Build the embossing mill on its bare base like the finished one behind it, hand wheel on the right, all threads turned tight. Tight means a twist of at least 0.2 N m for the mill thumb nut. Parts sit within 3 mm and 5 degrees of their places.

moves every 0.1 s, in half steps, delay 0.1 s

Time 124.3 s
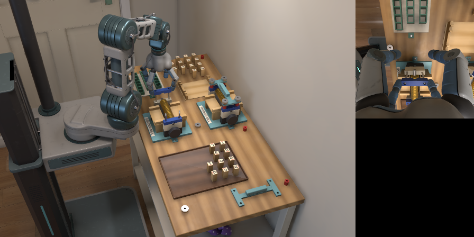C542 R476746585498600505588504454100t500443658i557500658m500562657r438500657e449649524

R499534502t500484500i516500500m500473498r527500498
R497518501m500475499r525500499
R499508502m500477499r523500499
Rm500478499r522500499
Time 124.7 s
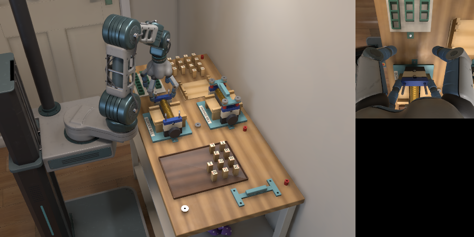C542 R476754585498600506589504454115t500429658i570500658m500563658r437500658e451650527

Rm500480499r520500499
Rm500482499r518500499
Rm500484500r516500500
Rm500486500r514500500
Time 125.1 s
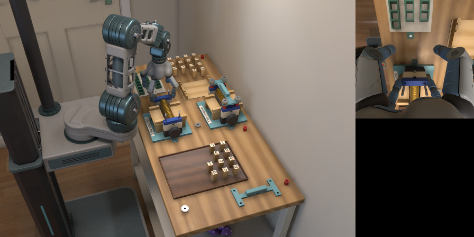C542 R476754585498600506589504454117t500427658i572500658m500563659r437500659e451650527

Rm500487500r512500500
Rm500489500r511500500
Rm500491500r509500500
Rm500493500r507500500
Rm500495500r505500500
Rm500496500r504500500
Rm500498499r502500499
Rm500499499r501500499
Rm500501499r499500499
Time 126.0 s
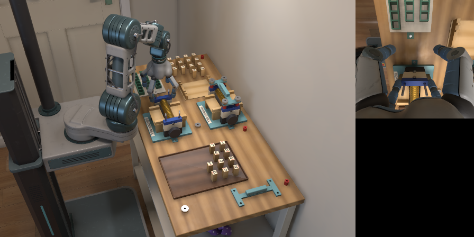C542 R475754586498600506589504454118t500427658i572500658m500565659r435500659e451650527

Rm500502500r498500500
Rm500503500r497500500
Rm500504500r496500500
Rm500505500r495500500
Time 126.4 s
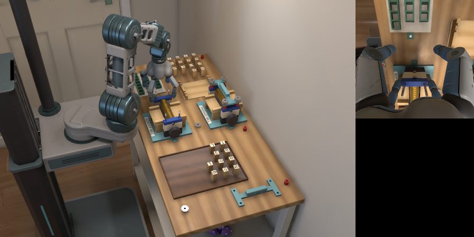C542 R476754586498600506589504454121t500427658i572500658m500567658r433500658e451650527

R500498500t500503500i497500500m500497500r503500500
R500478500t500511500i489500500m500489500r511500500
R500450500500496500500t500511500i488500500
R500422500496480499500t500511500i489500500m500489500r511500500
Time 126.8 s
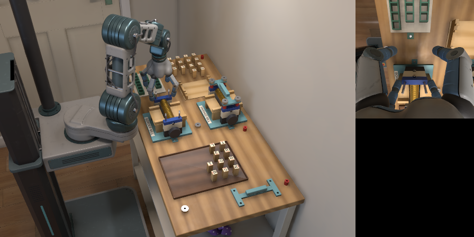C542 R476751586498600506589504454110t500434658i566500658m500563658r437500658e450650526

R500406500495460496500t500511500i489500500m500489500r511500500
R499416502493450495500t500512500i488500500m500488500r501500500
R500438500493450497500t500512500i488500500m500488500r496500500
R499462502494460498500t500512500i488500500m500487500
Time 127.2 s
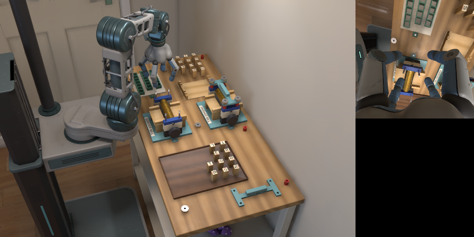C542 R475734585500600503598501480082t500449658i553500658m500550658r445500658e447649521

R499476502496474499500t500513500i488500500m500487500
R500488500498486499500t500513500i487500500m500486500
Rt500513500i487500500m500486500
Rt500513500i487500500m500486500
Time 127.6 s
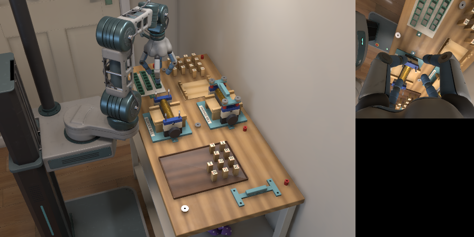C542 R475730586500600501600500496054t500463658i540500658m500536658r440500658e447649521

Rt500512499i487500499m500493499
Rt500506499i492500499m500493499
Rt500504500i494500500
Rt500501499i499500499m500498499r502500499 B499500498
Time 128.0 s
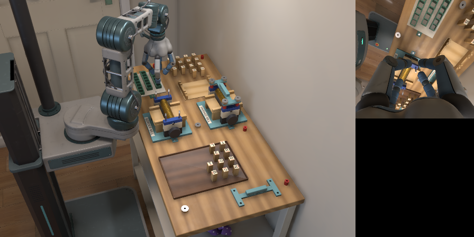C542 R476730586500600500600500497027t500477657i525500657m500523657r440500658e447649521

Rt500504499i495500498m500494498r508500499 B498500493
Rt500501500i498500500m500499500r505500499 B496500486
Rt500500501r512500500 B494500478
Rm500502501r512500500 B492500471
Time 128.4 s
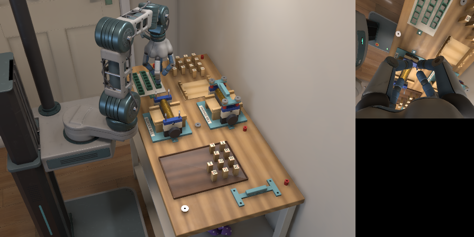C542 R476730584500600500600500495020t500480657i521500656m500519656r445500657e446649520

Rr512500501 B490500465
R501500498r512500500 B488500459
Rr512500500 B486501453
Rr513500500 B485501447
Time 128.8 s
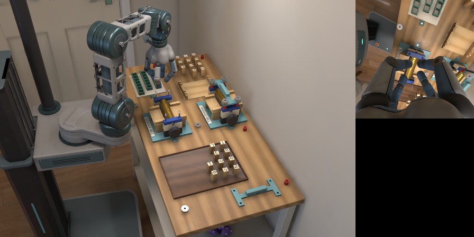C542 R478730572500600500598500483023t500479658i522500657m500521657r461500658e442649513

R499498497500502500500r512500500 B483501443
Rr512500500 B482501439
Rt500503498i495500498m500496498r502500498 B481501433
R500500500t500499500i499500500m500501500r505500500 B480501429
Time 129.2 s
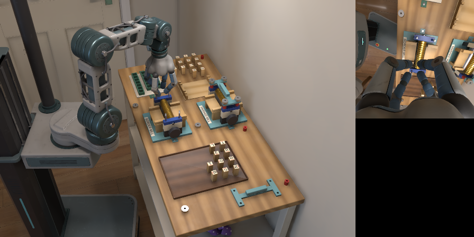C542 R478730553500600500593500464022t500479657i521500657m500521657r475500658e432649502

Rt500499500 B478502425
R500500500i502500501m500502501 B477502422
B477502420
B477502420
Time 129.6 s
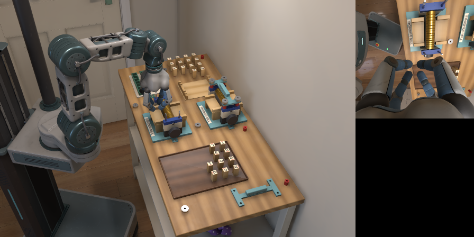C542 R473730530500600500583500444023t500479657i520500657m500521657r478500658e417649491

B476502418
B476502417
B476502417
B476502418
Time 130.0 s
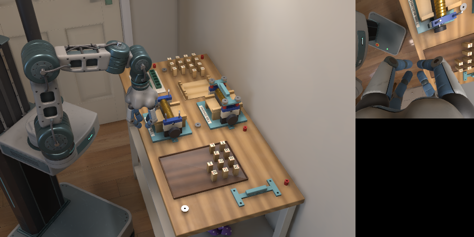C542 R463730507500600500566500425023t500479657i521500657m500522657r479500658e399649484

B476502419
B477502420
B478502422
B479502426
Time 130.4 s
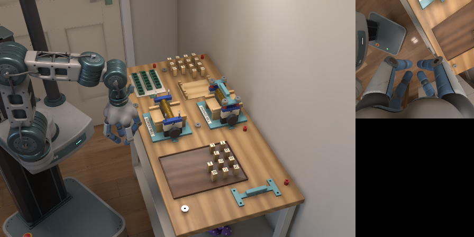C542 R446730488500600500545500411024t500479657i521500657m500522657r479500658e378649481

B479502430
B480502434
B482502438
B484502443
